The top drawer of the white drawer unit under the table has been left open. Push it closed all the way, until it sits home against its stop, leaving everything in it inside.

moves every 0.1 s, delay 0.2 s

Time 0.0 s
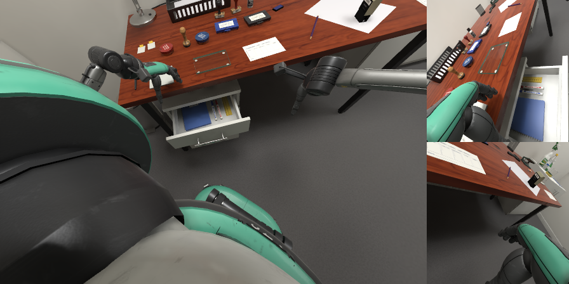C565 R565613338500600501557499582096t515488623i521606624m504606625r487607622l472604602e592528252 L445599354500600500443501418096t515512623i521394624m504394625r487393622l472396602e390566263

hold
L497498495
L492496487501499500500
L486496477502498500500
R500499499 L480496469503498500500
L475502463503498500500
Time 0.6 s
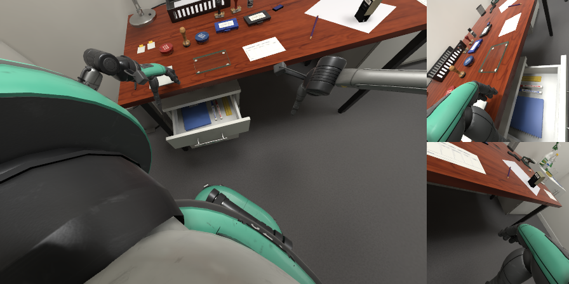C565 R565613338500600500556500583096t515488623i521606624m504606625r487607622l472604602e592528252 L442598349500600502444502417096t515512623i521394624m504394625r487393622l472396602e390567255

L471511459503497500500
L472523459503497500500
L477534462504496500500
L485542465504496500500
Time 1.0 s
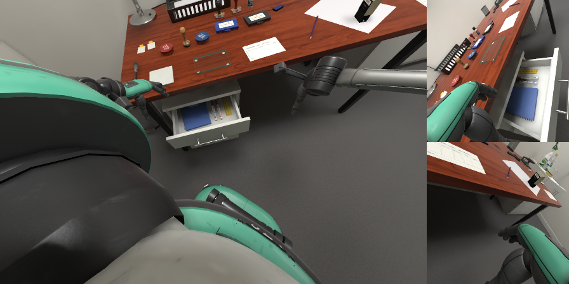C565 R565613338500600501556499583096t515488623i521606624m504606625r487607622l472604602e592528252 L431602334501600507447507415096t515512623i521394624m504394625r487393622l472396602e398567229

L494546466504496500500
L502546467505496500500e529487463
L507546467506495500500e516475469
L512545467507494500500e505470478
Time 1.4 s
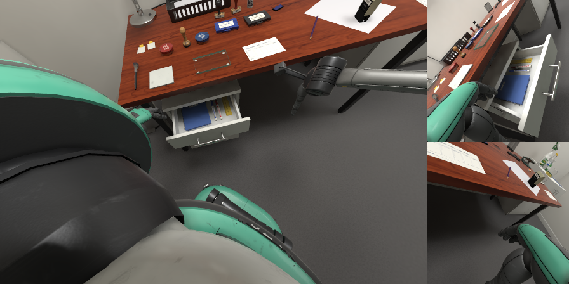C565 R565613338500600500556499583096t515488623i521606624m504606625r487607622l472604602e592528252 L427621320500599514453513413096t515512623i521394624m504394625r487393622l472396602e412564209

Re500500500 L515545468507493500500e500475486
Re500501500 L518546471508493499500e500487494
L520547475510493499500
L521546483511492499500
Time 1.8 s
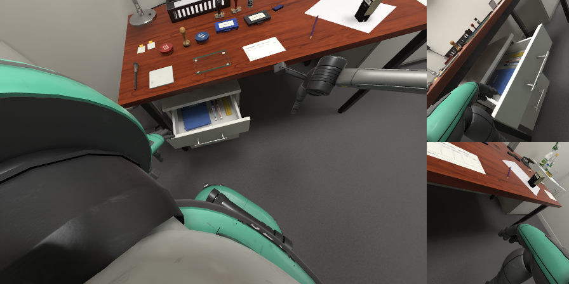C565 R565613338500600501556499583096t515488623i521606624m504606625r487607622l472604602e592528252 L433641307499597525462522410096t515512623i521394624m504394625r487393622l472396602e413554203

L521544494512490499500e507527510
L517540505512489499500e505533517
L510534513512489500500
L506524518511490500500
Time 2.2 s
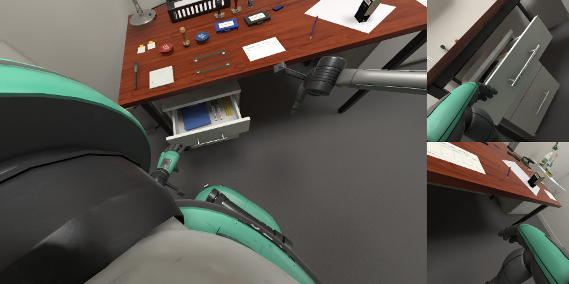C565 R565613338500600501557499583096t515488623i521606624m504606625r487607622l472604602e592528252 L441659304496591540475538411096t515512623i521394624m504394625r487393622l472396602e415564207

L503515520510492500500e504525519
L500507520506495500500e495517520
L496502520503498500500e491510518
L495500523e490507518
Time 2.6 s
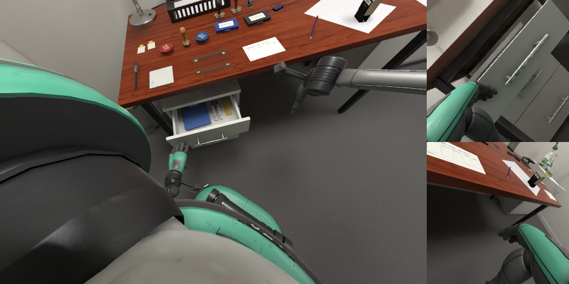C565 R565613338500600500556499583096t515488623i521606624m504606625r487607622l472604602e592528252 L442666312490585552485550415096t515512623i521394624m504394625r488394622l472396602e417575215

L493500530r499496499e487508523
L492500536r498495499e485509527
L492500540r498494499e491511526
L492500541r498493499e498513522
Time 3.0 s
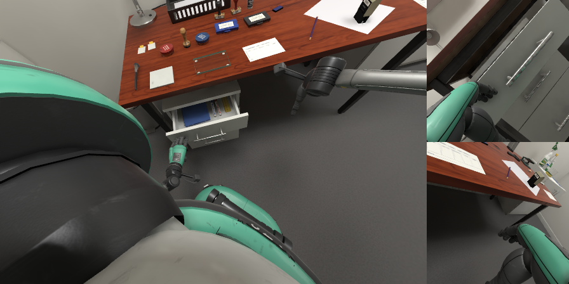C565 R565613338500600501556499583096t515488623i521606624m504606625r487607622l472604602e592528252 L440667323490584553485551415096t515512623i521394624m504394625r489397622l472396602e412579225

L492499540r498494498e503513520
L492499535r498493498e504512518
L493498531e503510517
L494499526e503508515
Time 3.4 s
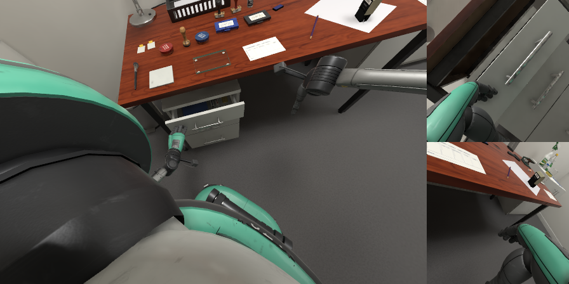C565 R565613338500600501557499583096t515488623i521606624m504606625r487607622l472604602e593528252 L437667339490585553485551415096t515512623i521394624m504394625r487395622l472396602e412584233

L496499522r498494498e503507513
L497499517r499494498e502505510
L497500512e501504508
L498499509r499494498e501503506
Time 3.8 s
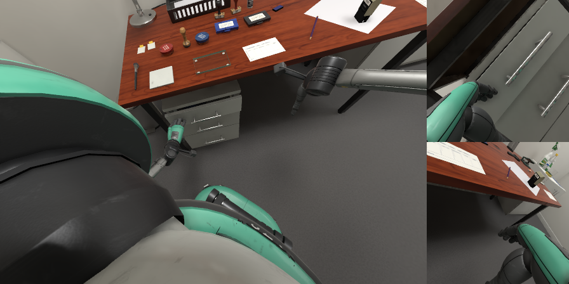C565 R565613338500600501556499583096t515488623i521606624m504606625r487607622l472604602e593528252 L436667348490585552485551415096t515512623i521394624m504394625r487394622l472396602e413587239

L499499508r499495498e501502505
L499501507499500500500r500502500e501502505
L498501507r501504501
L499500505r501504502
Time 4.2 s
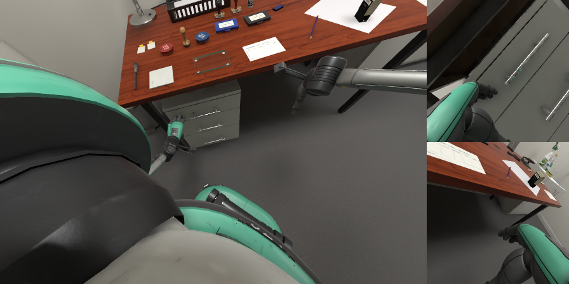C565 R565613338500600501556499583096t515488623i521606624m504606625r487607622l472604602e593528252 L435667352490585552485551415096t515512623i521394624m504394625r486389620l472396602e414588241

Lr501503501
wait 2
L500500498
L502499490
L504499479
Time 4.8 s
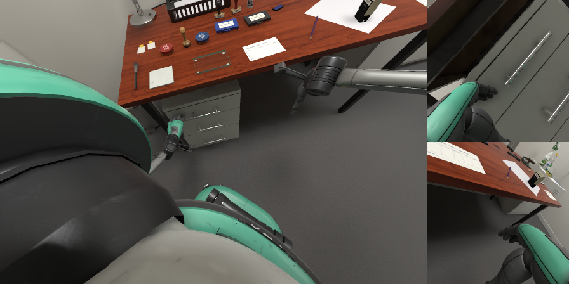C565 R565613338500600501556499583096t515488623i521606624m504606625r487607622l472604602e593528252 L435667353490585552485550415096t515512623i521394624m504394625r487393621l472396602e414588242

L506497468
L507495460
L508491456e493481471
L509487457e486476477
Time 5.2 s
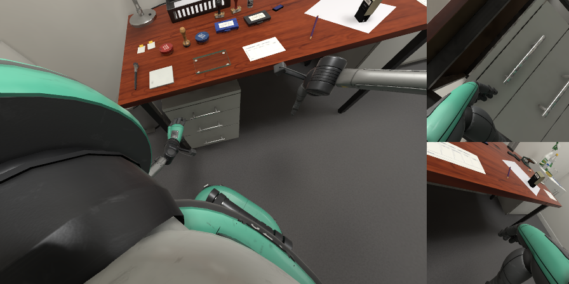C565 R565613338500600500556499583096t515488623i521606624m504606625r487607622l472604602e593528252 L436666343490585552485550415096t515512623i521394624m504394625r487393621l472396602e413584233

L508485461e486476480
L506485468e491480482
L504491481
hold
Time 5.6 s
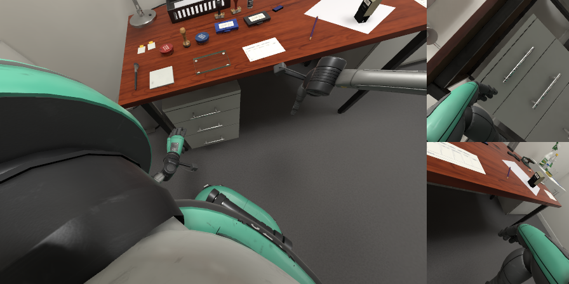C565 R565613338500600501556499583096t515488623i521606624m504606625r487607622l472604602e593528252 L439661326490585552485550415096t515512623i521394624m504394625r487393621l472396602e408575224

hold
hold
hold
L500499500
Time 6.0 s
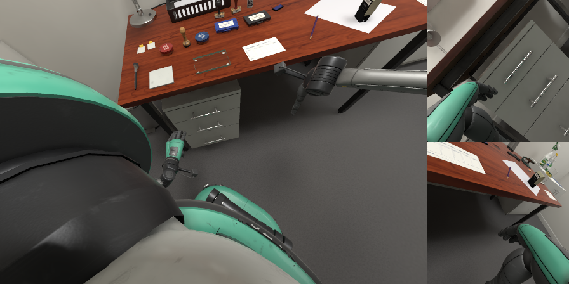C565 R565613338500600501556499583096t515488623i521606624m504606625r487607622l472604602e593528252 L440659323490585552485550415096t515512623i521394624m504394625r487393621l472396602e408574223

hold
hold
hold
hold
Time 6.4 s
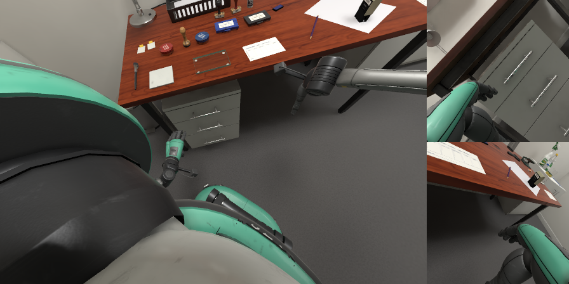C565 R565613338500600501556499583096t515488623i521606624m504606625r487607622l472604602e593528252 L440659323490585552485550415096t515512623i521394624m504394625r487393621l472396602e408574223

hold
hold
hold
hold
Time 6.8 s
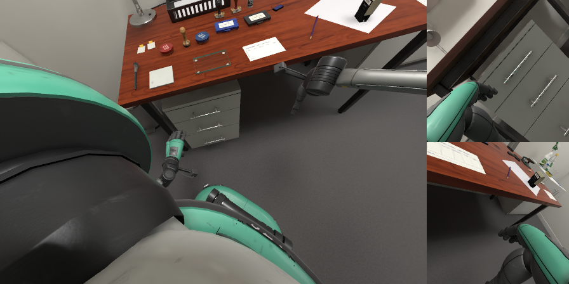C565 R565613338500600501556499583096t515488623i521606624m504606625r487607622l472604602e593528252 L440659323490585552485550415096t515512623i521394624m504394625r487393621l472396602e408574223

done
